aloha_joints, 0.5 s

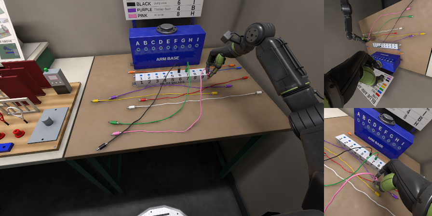R joints 62 43 -35 76 68 -80 11, 606 -293 125, -9 24 -97, 98 19 -5, 2, tips 15 35 124, 16 58 125, 7 45 63, -10 43 56, -22 42 51. L joints 124 13 -73 27 102 -97 -120, 631 163 483, 80 1 -60, 39 75 54, 14, tips 15 -26 125, 15 -67 125, 6 -44 75, -10 -40 66, -21 -39 59. Torso joints 389. Base. Head -8 49. Camera 102 -12 505, 65 -9 -75, -14 -99 0
[2.166, 0.232, -1.280, 0.467, 1.786, -1.695, -2.093, 0.15, 0.015, -0.026, 0.125, 0.015, -0.067, 0.125, 0.006, -0.044, 0.075, -0.010, -0.040, 0.066, -0.021, -0.039, 0.059, 1.078, 0.759, -0.616, 1.331, 1.194, -1.392, 0.194, 0.02, 0.015, 0.035, 0.124, 0.016, 0.058, 0.125, 0.007, 0.045, 0.063, -0.010, 0.043, 0.056, -0.022, 0.042, 0.051, 0.389, 0.000, 0.000, 0.000, -0.140, 0.847]

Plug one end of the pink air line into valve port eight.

[2.168, 0.228, -1.281, 0.457, 1.785, -1.696, -2.098, 0.15, 0.015, -0.026, 0.124, 0.015, -0.067, 0.125, 0.006, -0.044, 0.075, -0.010, -0.040, 0.067, -0.021, -0.039, 0.060, 0.996, 0.770, -0.537, 1.421, 1.387, -1.358, 0.302, 0.00, 0.016, 0.048, 0.120, 0.018, 0.044, 0.120, 0.006, 0.045, 0.063, -0.010, 0.043, 0.055, -0.022, 0.042, 0.051, 0.388, 0.000, 0.000, 0.000, -0.140, 0.847]
